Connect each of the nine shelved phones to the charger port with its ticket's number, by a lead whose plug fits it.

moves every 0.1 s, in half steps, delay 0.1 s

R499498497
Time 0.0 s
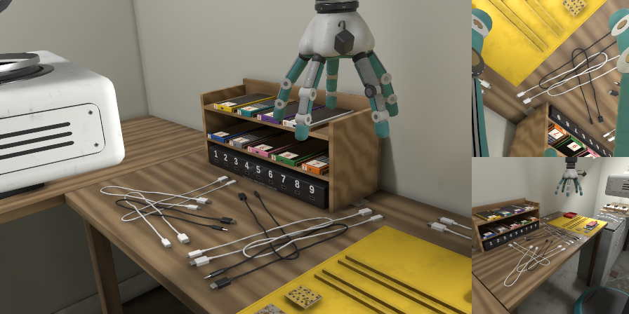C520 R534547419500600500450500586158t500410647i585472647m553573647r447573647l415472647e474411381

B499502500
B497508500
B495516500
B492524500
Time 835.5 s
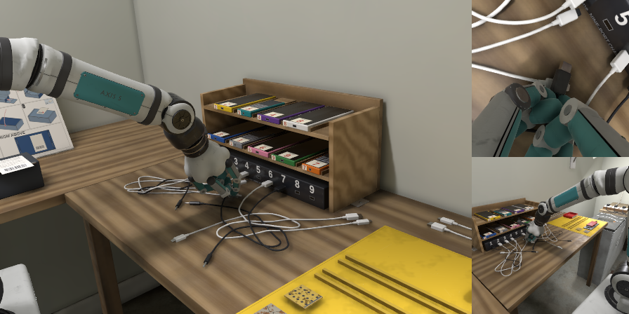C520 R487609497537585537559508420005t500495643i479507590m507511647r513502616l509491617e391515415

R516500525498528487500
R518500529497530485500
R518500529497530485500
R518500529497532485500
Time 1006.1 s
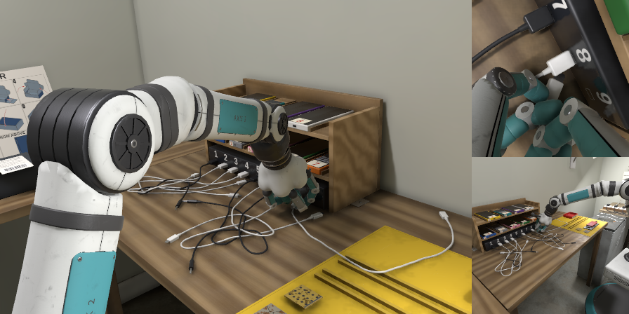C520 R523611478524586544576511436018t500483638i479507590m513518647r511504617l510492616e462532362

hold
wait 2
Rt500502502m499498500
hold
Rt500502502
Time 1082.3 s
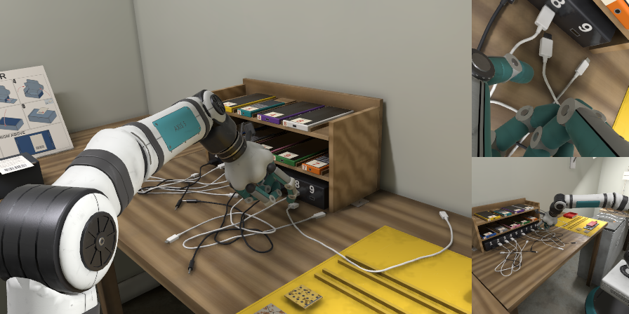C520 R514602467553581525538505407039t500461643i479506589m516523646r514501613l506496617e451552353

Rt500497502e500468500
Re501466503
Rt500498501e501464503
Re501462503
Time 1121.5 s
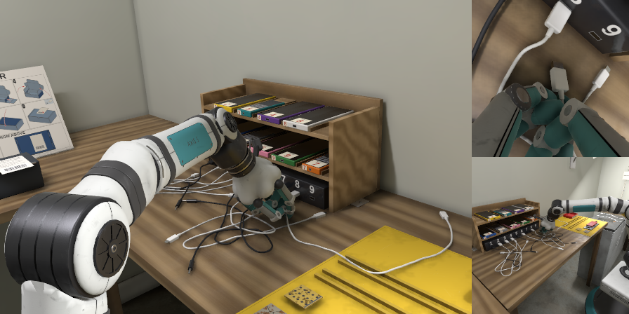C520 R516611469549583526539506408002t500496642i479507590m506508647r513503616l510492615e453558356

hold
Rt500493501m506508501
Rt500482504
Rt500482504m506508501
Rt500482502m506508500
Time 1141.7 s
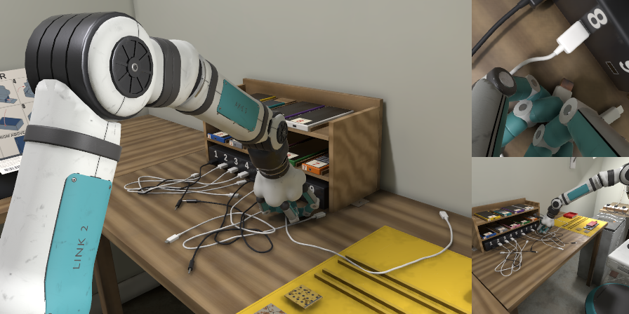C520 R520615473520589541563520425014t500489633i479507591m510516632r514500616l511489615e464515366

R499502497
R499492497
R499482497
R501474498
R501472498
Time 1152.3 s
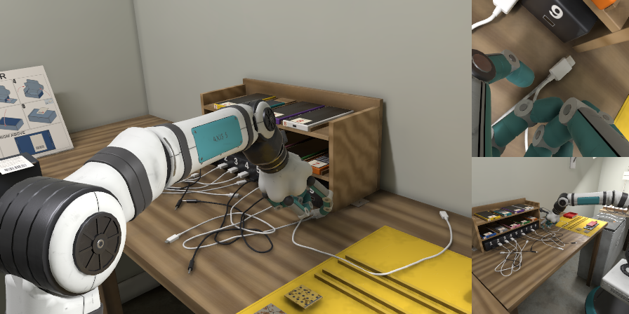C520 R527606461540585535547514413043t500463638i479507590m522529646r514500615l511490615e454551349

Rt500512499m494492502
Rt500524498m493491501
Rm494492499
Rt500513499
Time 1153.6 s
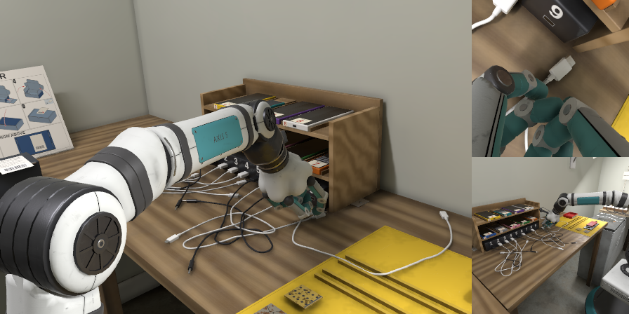C520 R527606461540585535547514413019t500482640i479507590m512517646r514500615l511490615e454551349

Rt500479502
Rt500485501
Rt500493501
Rt500497501
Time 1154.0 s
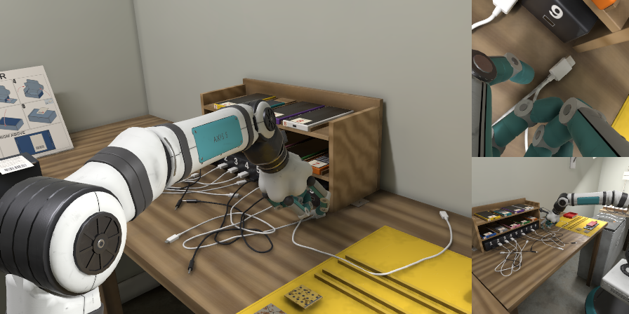C520 R527606461540585535547514413039t500460643i479507590m517523646r514500615l511490615e454551349

Rt500498501
Rt500498501
Rt500498501
Rt500498501
Rt500497501
Rt500497501
Rt500498501
Rt500510501m495493500
Rt500522501
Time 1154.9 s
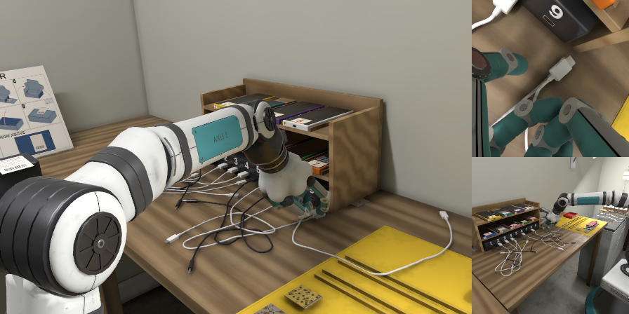C520 R527606461540585535547514413042t500455646i479507590m516522647r514500615l511490615e454551349

Rt500522500
hold
Rt500505500
Rt500501500
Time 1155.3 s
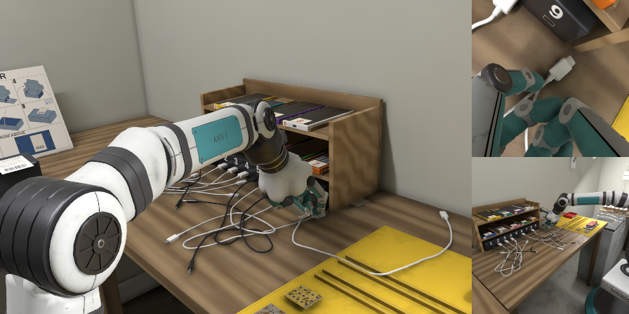C520 R527606461540585535547514413023t500476646i479507590m512517646r514500615l511490615e454551349

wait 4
R500498500500506500500t500501499r499495496l502504496
R500500504501516498500
R500502509499524497500t500501499
R500502509498530499500t500502499r499496496l502504496
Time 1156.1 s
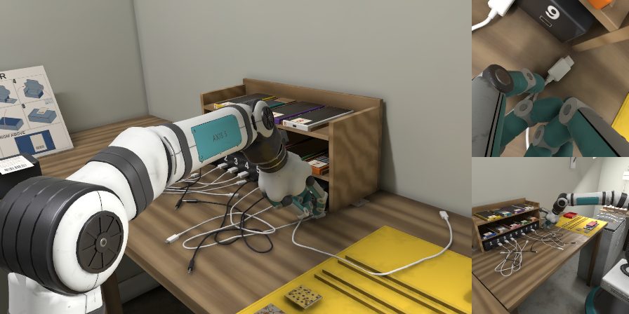C520 R527606461542584533542514410023t500477645i479507591m512517646r514500616l511489615e455552350

R501504510498532499500t500502499
R500502512499532497500
R500502512499532497500t500501499
R501504510498530499500
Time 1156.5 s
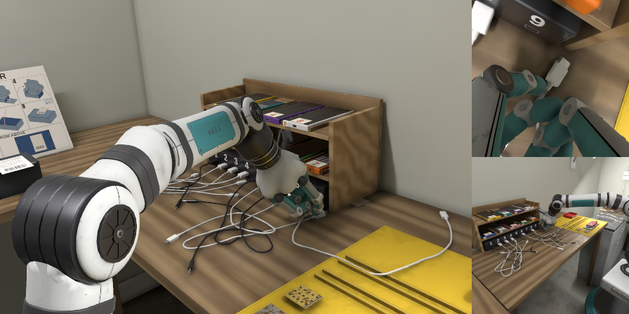C520 R528607464550584521520512403021t500479644i479507591m512517646r514501616l511489615e456554357

R503508506498520499500t500501499
R503512504500510500500t500501499
R504510500500504500500
R503508499
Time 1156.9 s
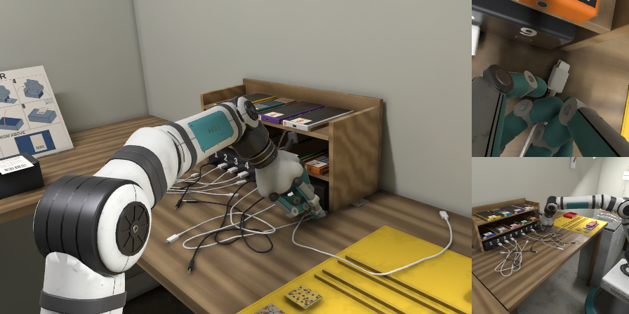C520 R529610466553584511504511401020t500480643i479507591m512517646r514501616l511489615e458557364

hold
hold
hold
Rt500502502m498498500
hold
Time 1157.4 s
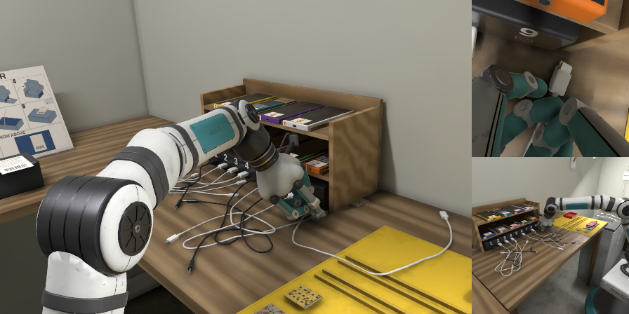C520 R529611466553584511504511401020t500481643i479507591m512516646r514501616l511489615e458557364

hold
Rt500502501m499498500
Rt500502501m499498500
Rt500502501m499498500
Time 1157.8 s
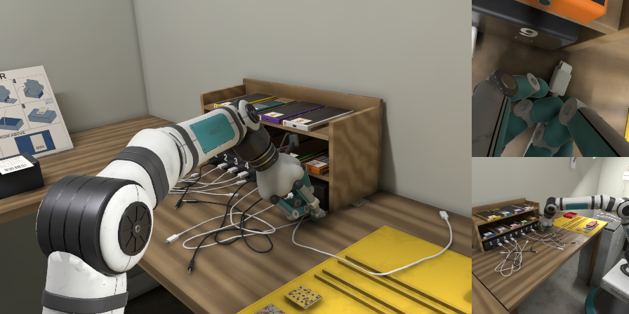C520 R529611466553584511504511401017t500483645i479507591m510514647r514501616l511489615e458557364

Rt500502501m499498500
Rt500502501m499498500
Rt500503500m498498500
Rt500504499
Rt500505498m498498500
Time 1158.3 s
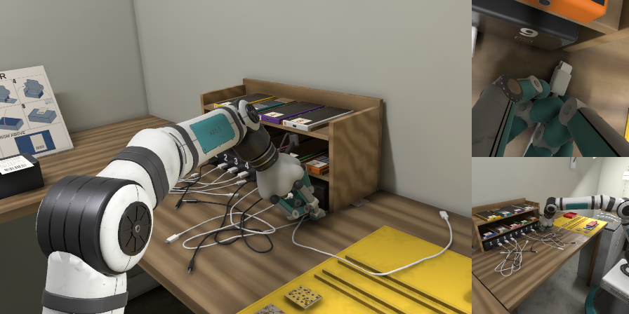C520 R529611466553584511504511401012t500486646i479507591m508512647r514501616l511489615e458557364

Rt500506498m499498500
Rt500506498m499498500
Rt500506498m499498500
Rt500505498m498498499
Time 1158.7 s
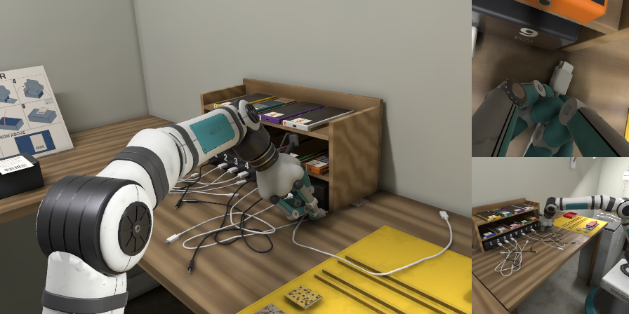C520 R529611466553584511504511401008t500491645i479507591m507510647r514501616l511490615e458557364

Rt500508496m498497499l502504496
R499496497
R499494497t500508496
R499488497l502504496
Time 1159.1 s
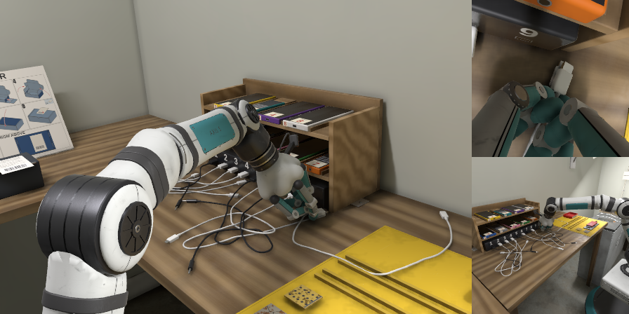C520 R529611466553584511504511401006t500493645i479507591m506510647r514501616l511490615e458557364

R499484497
R499488497r499495496
hold
hold
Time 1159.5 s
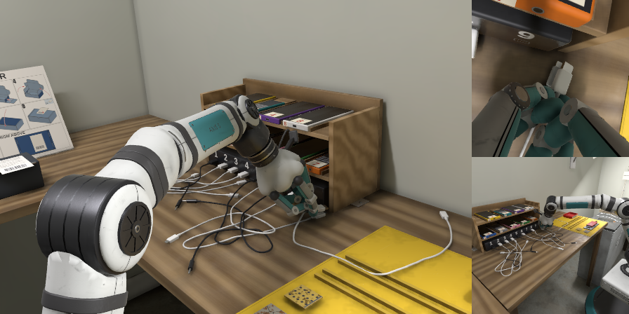C520 R529608466553584511504511401006t500493645i480507591m506510647r514502616l511491615e458557364

R496498503499496497500
R491498509499490493500
R487500516499482490500
R484500521498478487500
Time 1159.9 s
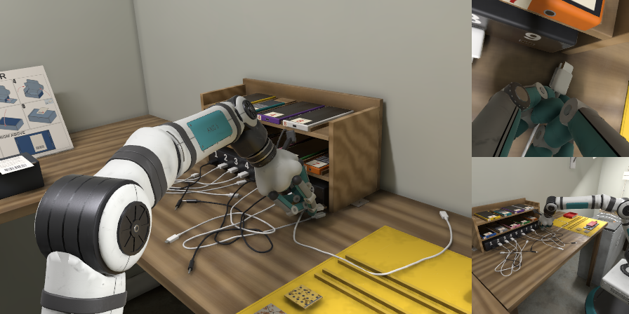C520 R528609467554583513508510401006t500494645i480507591m506510647r514502616l511491615e457557364

R480500523497476485500
R481500522499476486500
R487500516500482488500
R490502510499488493500
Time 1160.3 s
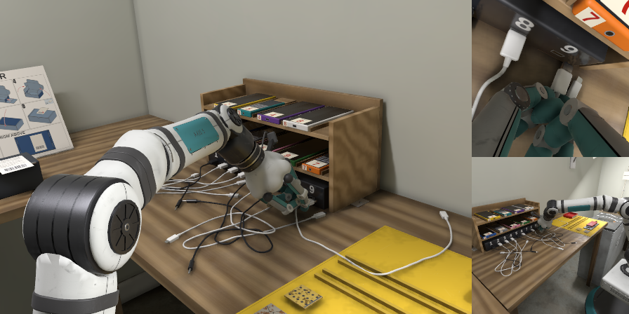C520 R524609472560577521526506404006t500494645i480507591m506510647r514502616l511491615e455556362

R494502503499492497500
hold
hold
hold
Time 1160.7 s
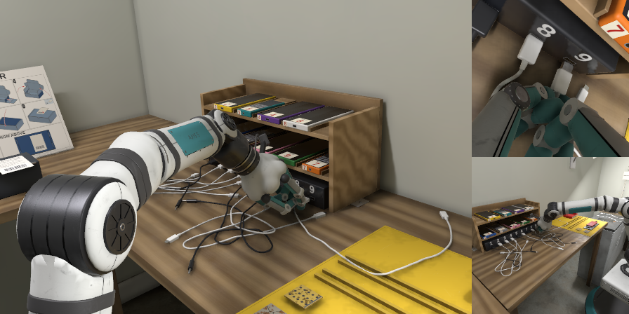C520 R523610474561576525532505405006t500494645i480507591m506510647r514502616l511491615e454555361

R503498499
R505500498
R505502498
hold
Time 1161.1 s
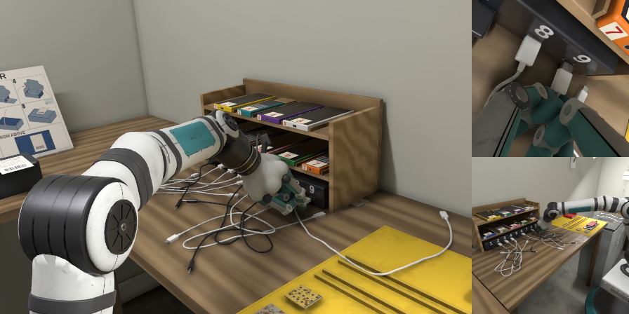C520 R524610474561576525532505405006t500494645i480507591m506510647r514502616l511491615e455556362

R503498499
R503498499
hold
R502498501
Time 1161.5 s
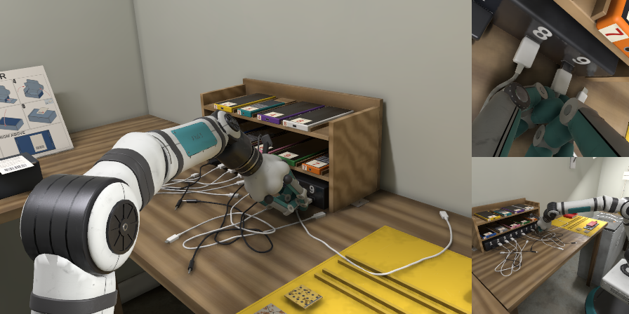C520 R524610474561576525532505405006t500494645i480507591m506510647r514502616l511491615e455556362

hold
R503498499
R503496499t500502498r499495496l502504496
R503496502
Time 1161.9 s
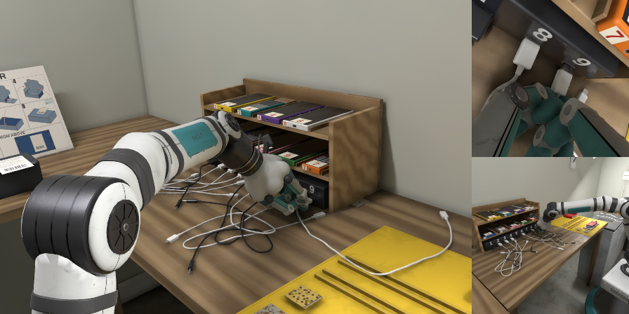C520 R525610475561576525532505405005t500494645i480507591m506510647r514502616l511491615e455556362

hold
R503498502t500504497
Rt500507496
Rt500508496
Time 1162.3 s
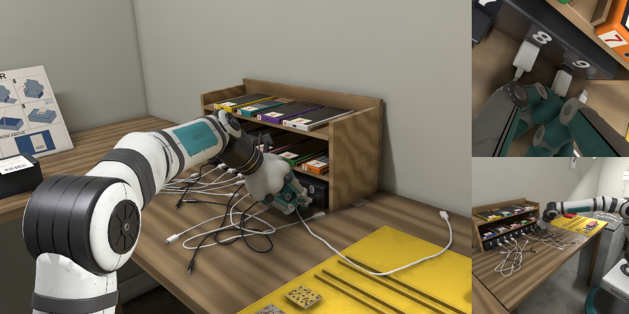C520 R525610475561576525532505405005t500494643i480507591m505510647r514502616l511491615e455556363

R503496499501500498500
hold
hold
hold
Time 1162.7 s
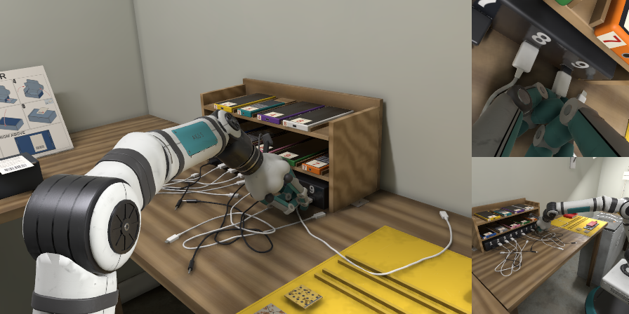C520 R525610475561575525532505405004t500496643i480507591m505511647r514503616l510491616e455556363

R503498499497498501500
R503496502496498500500
R503496502496498500500
R505498503496496500500
R506500501495496502500
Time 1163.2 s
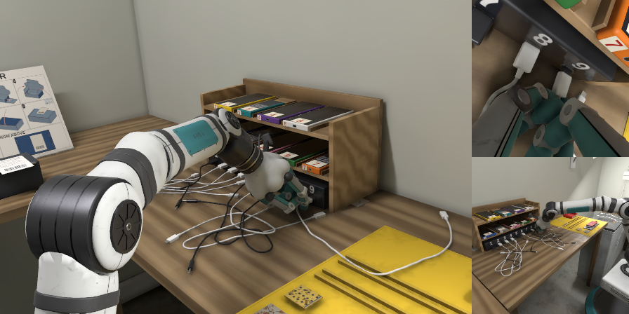C520 R525610475560576523533502406004t500497643i480507591m504512647r514503616l510491616e455557364

R505502503495496502500t500497501r499495496l502504496
R504502505496496500500t500496501
R506500506496496500500
R506498506496496500500t500496501
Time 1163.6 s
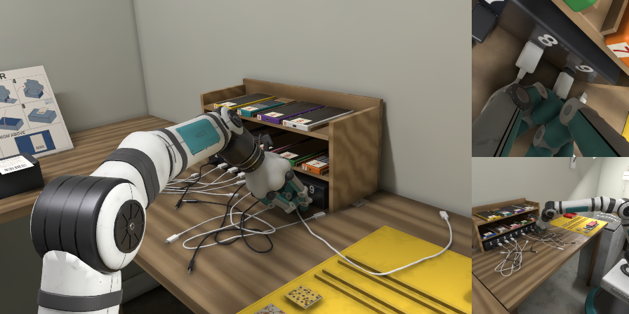C520 R525610476559578521536499407004t500495643i480507591m504511647r514503616l510491616e456557365

R506496506496498500500t500498500
R506494506496498500500t500500499
R509496505496496500500
hold
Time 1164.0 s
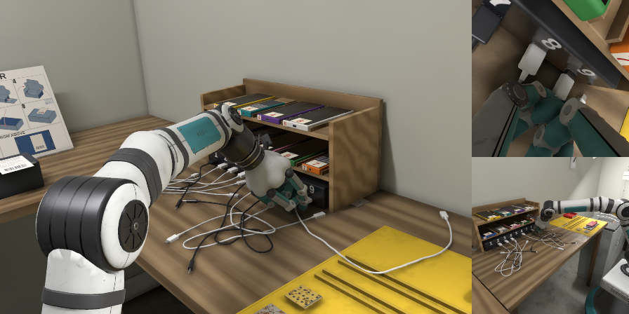C520 R525610476559579519537495407005t500495641i480507591m502512647r514503616l510491616e456558367

hold
R508498502
hold
hold
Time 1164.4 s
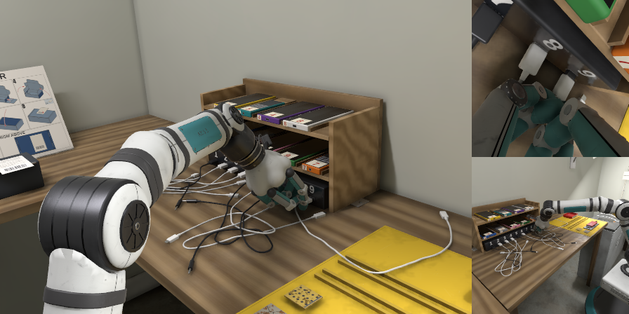C520 R525610476558579519538493408005t500495641i480507591m502512646r514502616l510491616e457559368

R507496504499498497500r499494494l503506494
hold
R510496503499500497500
R508498502497500496500
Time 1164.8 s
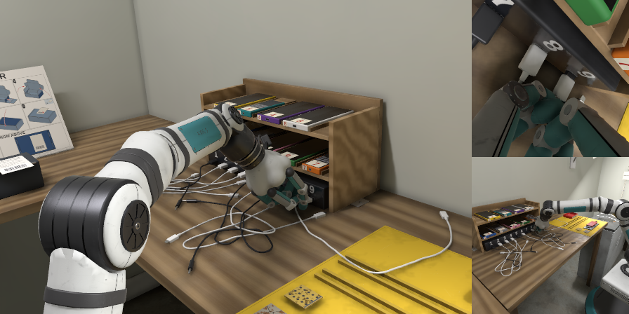C520 R525610476559579518539492408004t500495641i480507591m501511646r513502616l510491616e457559368

R508500502t500499501m504496500
R510502503497500496500
R510500503497500496500
R509500505497500496500
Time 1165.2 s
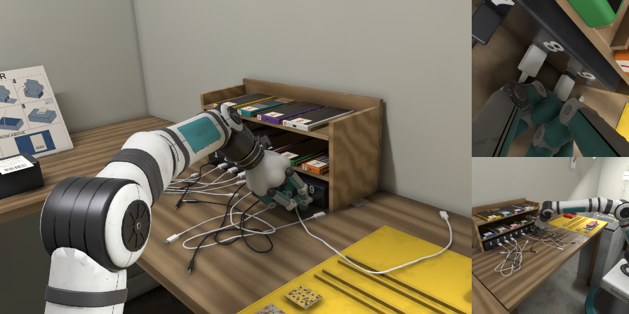C520 R525610476561578516538490408004t500495640i480507591m501512646r513502616l510491616e457559369

R509498505497498496500
R509498505497498496500
R510494503497500496500
hold
